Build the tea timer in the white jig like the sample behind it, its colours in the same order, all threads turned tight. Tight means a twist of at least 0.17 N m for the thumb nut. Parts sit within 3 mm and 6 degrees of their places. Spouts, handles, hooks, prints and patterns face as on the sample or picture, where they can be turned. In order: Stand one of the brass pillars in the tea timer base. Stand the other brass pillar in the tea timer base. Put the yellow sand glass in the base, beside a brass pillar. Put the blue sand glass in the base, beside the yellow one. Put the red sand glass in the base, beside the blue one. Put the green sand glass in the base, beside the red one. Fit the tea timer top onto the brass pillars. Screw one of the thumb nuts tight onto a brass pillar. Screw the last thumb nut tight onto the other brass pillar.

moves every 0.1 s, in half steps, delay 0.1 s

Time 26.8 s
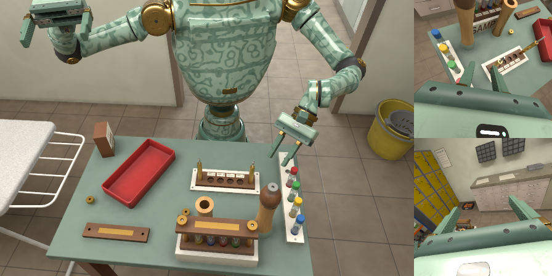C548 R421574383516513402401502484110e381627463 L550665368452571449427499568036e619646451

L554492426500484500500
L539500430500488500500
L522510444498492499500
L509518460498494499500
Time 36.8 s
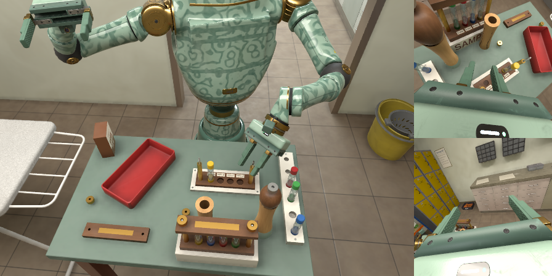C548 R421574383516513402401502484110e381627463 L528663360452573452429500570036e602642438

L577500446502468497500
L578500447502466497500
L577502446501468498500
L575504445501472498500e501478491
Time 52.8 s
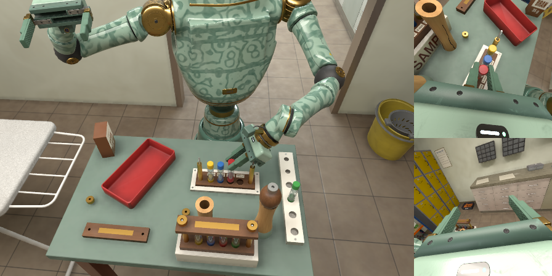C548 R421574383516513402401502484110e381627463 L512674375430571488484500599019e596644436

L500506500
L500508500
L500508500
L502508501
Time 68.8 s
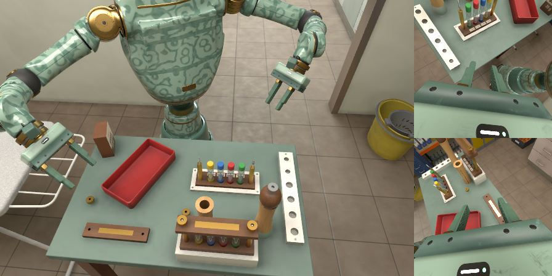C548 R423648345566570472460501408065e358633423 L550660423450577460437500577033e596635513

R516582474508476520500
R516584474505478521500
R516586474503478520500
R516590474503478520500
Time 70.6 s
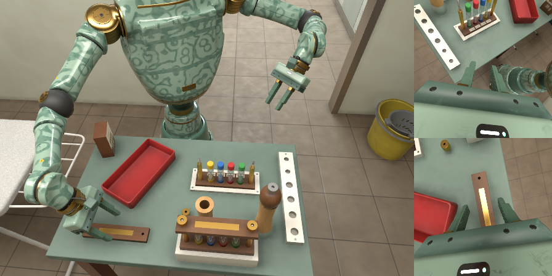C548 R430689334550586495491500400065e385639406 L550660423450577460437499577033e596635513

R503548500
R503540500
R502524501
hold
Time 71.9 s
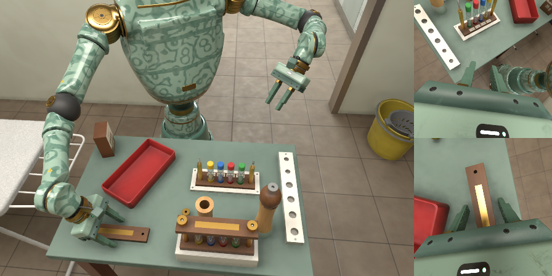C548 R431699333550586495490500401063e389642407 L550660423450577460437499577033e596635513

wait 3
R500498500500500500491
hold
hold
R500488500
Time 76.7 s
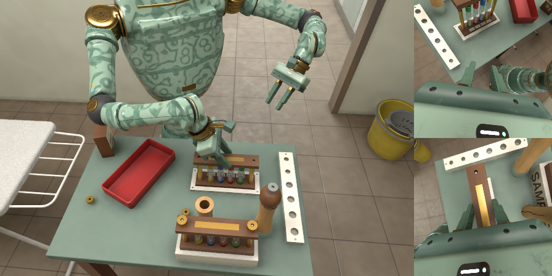C548 R512669375550587495490501401040e420641403 L550660423450577460437499577033e596635513

R500508500
R500508500
R499508502
R499512502
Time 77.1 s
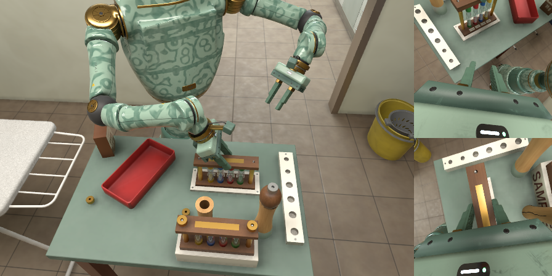C548 R512670375550586495490500401040e420642403 L550660424450577460437499577033e596635513

R500498500500500500500
R499498502499500504500
hold
hold
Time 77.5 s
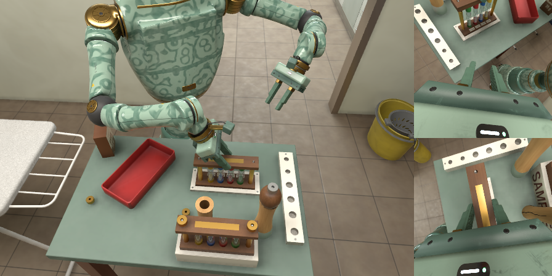C548 R512670375550586495490500401040e420643403 L550660423450577460437499577033e596635513

hold
hold
R500470500502498501500
R499446502
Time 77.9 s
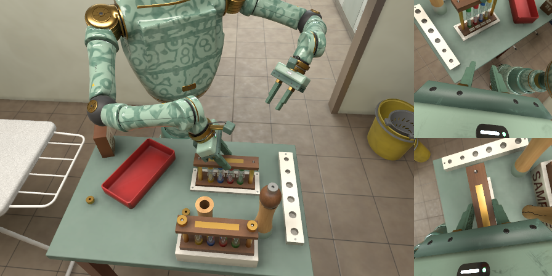C548 R512668375550587495490500400040e420641403 L550660423450577460437499577033e596635513

R499458502
hold
R500498500
hold
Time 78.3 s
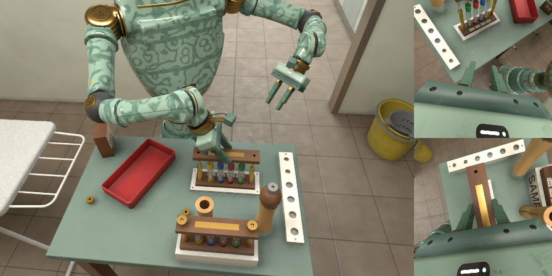C548 R512663375549587496491501400040e421638401 L550660423450577460437499577033e596635513

hold
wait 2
R499502502499500502500
R497506500501500506500
R497508500501500508500
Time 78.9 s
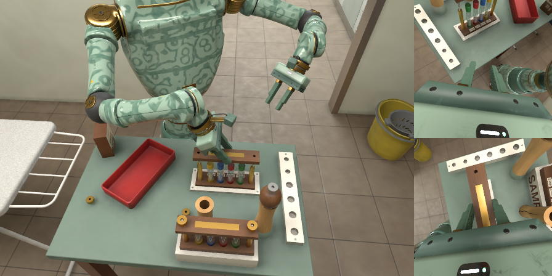C548 R512664375549587495491500400040e421638401 L550660423450577460437499577033e596635513

R499508502
R502504501
R502502501
R500504500
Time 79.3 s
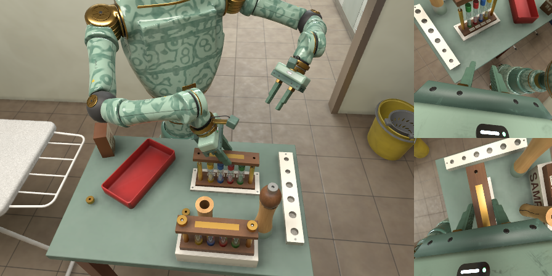C548 R512665375546589496491500400040e422637401 L550660424450577460437499577033e596635513

R500506500
R500508500
R499508502
R499506502
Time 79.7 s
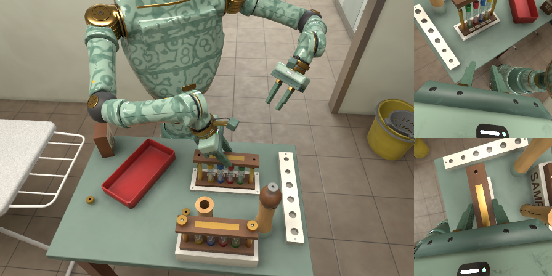C548 R512667375546589496491500400040e422638402 L550660423450577460437499577033e596635513

R499506502
R499508502
R500508500
R500508500
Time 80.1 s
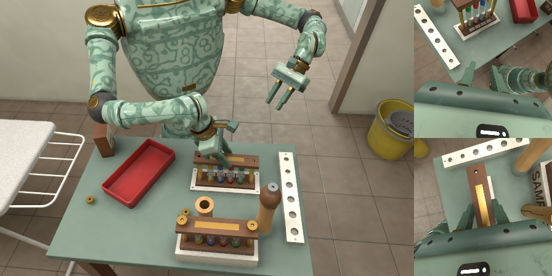C548 R512669375546589496490500400040e422639402 L550660424450577460437499577033e596635513

R499508502
R499506502
R499506502
R500508500
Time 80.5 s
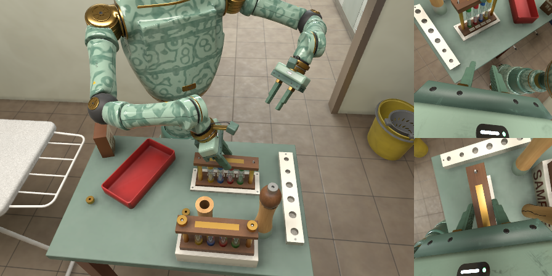C548 R512671375546589496491500400040e422640402 L550660423450577460437499577033e596635513

R500508500
R499506502
R499508502
R499508502
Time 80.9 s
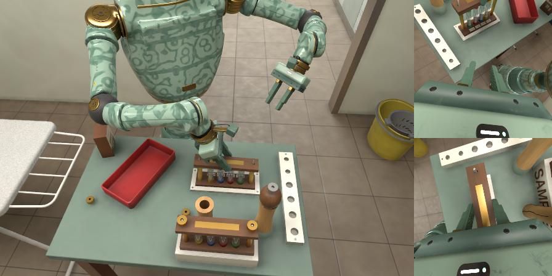C548 R512673375546589496491500400040e422641403 L550660424450577460437499577033e596635513

R499506502
R500498500
hold
hold
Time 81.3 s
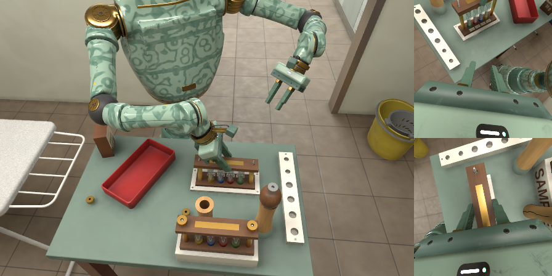C548 R512673375546589496491500400040e422641403 L550660423450577460437499577033e596635513

hold
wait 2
R499500502499500502515
hold
hold
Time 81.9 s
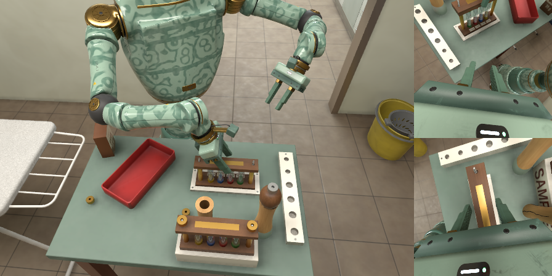C548 R512673375545589496491500400055e422641403 L550660424450577460437499577033e596635513

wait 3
R494478501
R489458502
R476458500502498501500
R460468498500498503490
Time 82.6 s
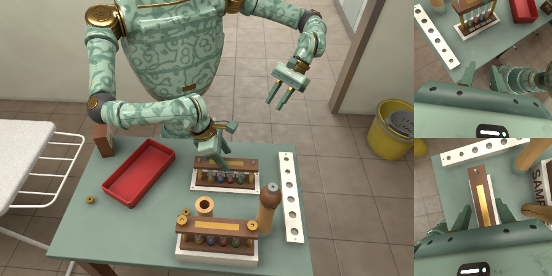C548 R511668375545589495491500400055e421638402 L550660423450577460437499577033e596635513

R434480493501496506500
R411492491501496508500
R398502489502494511500
R395510490501492513500
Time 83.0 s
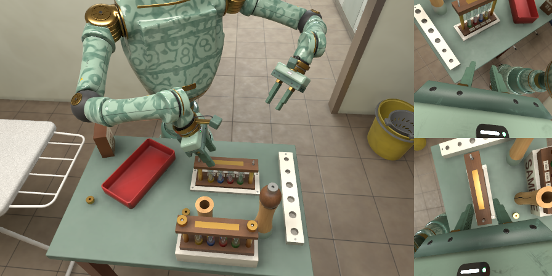C548 R495664374541591497493500400045e405634400 L550660423450577460437499577033e596635513

R395512490500492514500e428492508
R395514490501492516500
R393516489501492516500
R393516489501492516500
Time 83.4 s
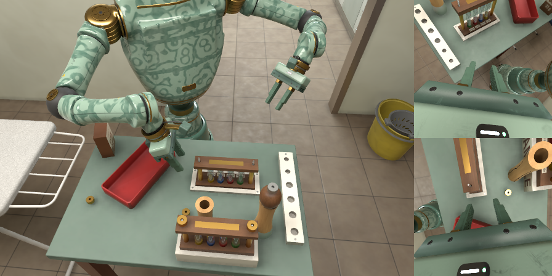C548 R472667371531595500499500400045e389631403 L550660424450577460437499577033e596635513

R395516490500492517500
R396518488500492517500
R397520486500492517500
R395520485499492516500
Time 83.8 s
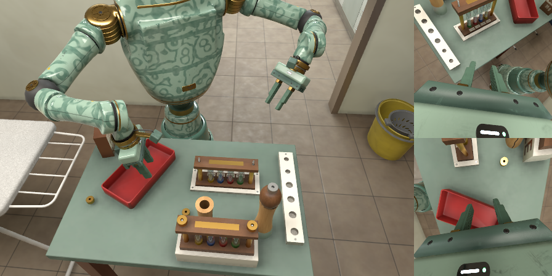C548 R451670369521598501505500400045e379628406 L550660424450577460437499577033e596635513

R395522485499492516500
R398524485499492516500
R399528483500492514500
R401530484499494512500
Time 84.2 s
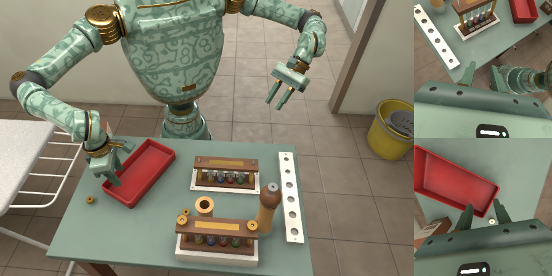C548 R426676365508600501512500401045e366624413 L550660424450577460437499577033e596635513

R408532485498496510500
R417532483498496510500
R438532488500496507500
R461530492499498504500
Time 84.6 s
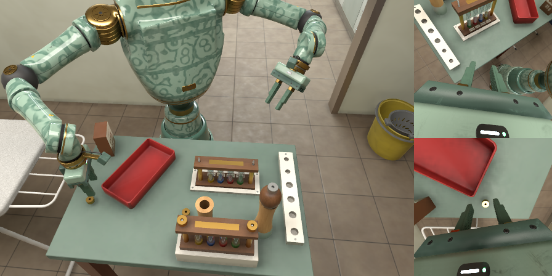C548 R408682362502600501515500401045e361623417 L550660424450577460437499577033e596635513

R482526497
R496520499
R500510500
hold
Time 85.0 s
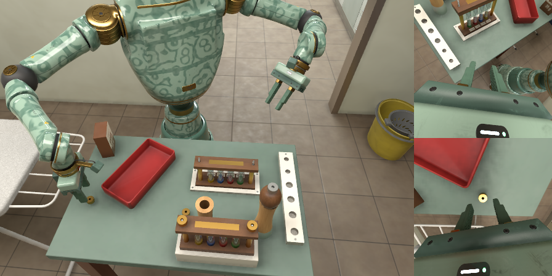C548 R403689361500600500516500401045e360625418 L550660424450577460437499577033e596635513

hold
hold
hold
R500500500
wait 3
R500514503
R502528501
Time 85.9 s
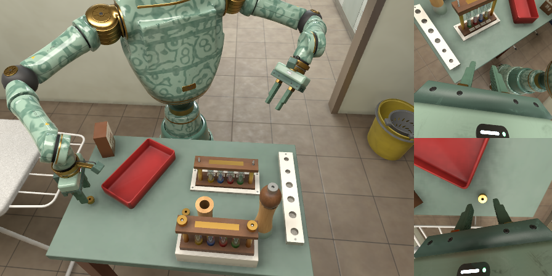C548 R403689360500600500516500401045e360625418 L550660424450577460437499577033e596635513

R500536500
R500538500
R500534500
R500526500
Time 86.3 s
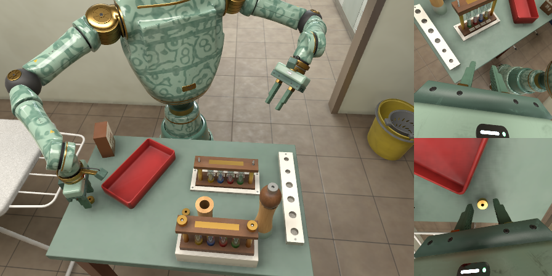C548 R403697360500600500516500401045e361627417 L550660423450577460437499577033e596635513

R502514501
hold
hold
hold
R499498502500500500475
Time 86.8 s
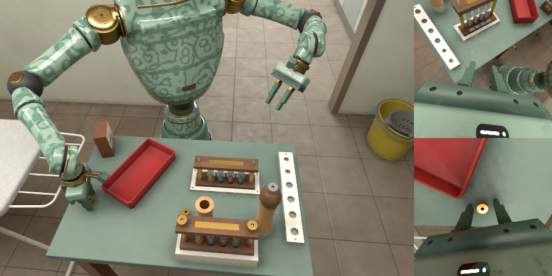C548 R403700360500600500516500401045e362629417 L550660424450577460437499577033e596635513

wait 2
R500500500
hold
R500500500500500500497
hold
R500500500500500500497
R500500500500500500497
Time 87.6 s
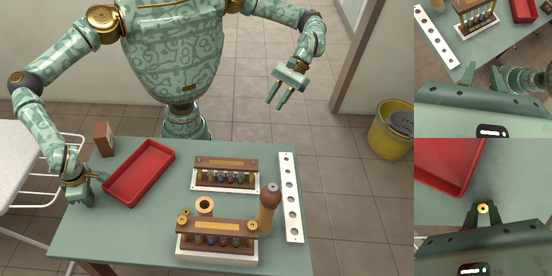C548 R403700360500600501516501401023e362629417 L550660424450577460437499577033e596635513

R500500500500500500497
R500498500500500500497
R500488500500500500497
R500474500500500500497
R509456494500498500497
R525444488500496500497
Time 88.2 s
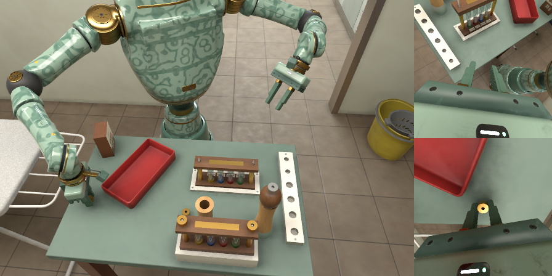C548 R403698360500600501516501401023e362628417 L550660423450577460437499577033e596635513

R550438491500496500497
R570436498500494500497
R583442507500492500497
R592450515500492500497
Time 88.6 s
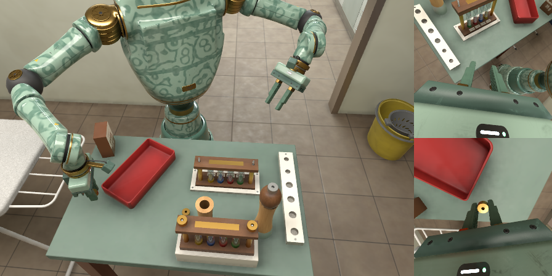C548 R416683359500600501520501402023e368624411 L550660423450577460437499577033e596635513

R596458521500492500497
R595462525500492500497e552500471
R595464528500490500497
R597466529500490500497
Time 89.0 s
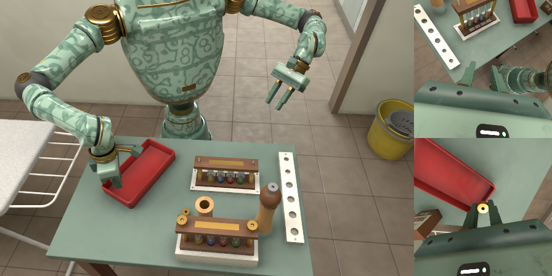C548 R434675362499600500526501403023e377624406 L550660423450577460437499577033e596635513

R597468529498490499497
R595468528498490499497
R596468526501492498497
R596468526501492498497
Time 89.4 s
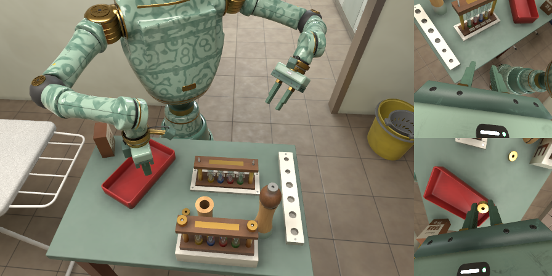C548 R458667369499600500534500406023e395621399 L550660423450577460437499577033e596635513

R598468527500492500497
R596468526500492500497e587486490
R587472522500494500497e580490497
R576476517500496500497
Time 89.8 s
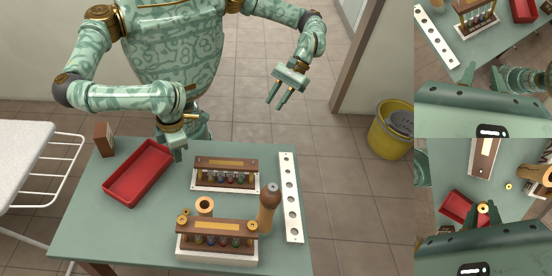C548 R479660375499600500539501408023e414617397 L550660424450577460437499577033e596635513

R555486512498496499497
R536498508500498497497
R515512503500500497497
R502520501500500500497
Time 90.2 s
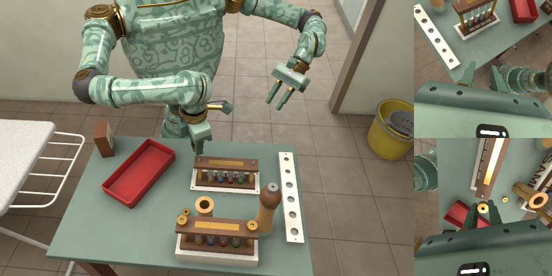C548 R490658377500600500541500409023e422616397 L550660424450577460437499577033e596635513

R499514502
R499504502500500500497
R500500500500500500497
R500498500500500500497
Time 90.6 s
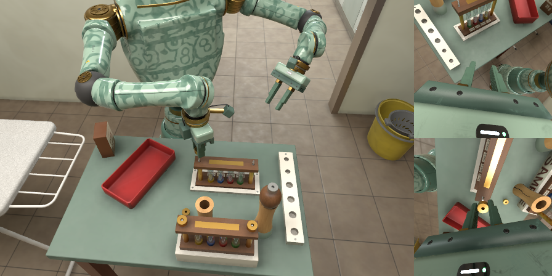C548 R490661377499600500541500409023e422617397 L550660424450577460437499577033e596635513

R499498502500500500497
R499498502500500500497
R499500502500500500497
R500500500500500500497
R500498500500500500497
R499498502498500499497
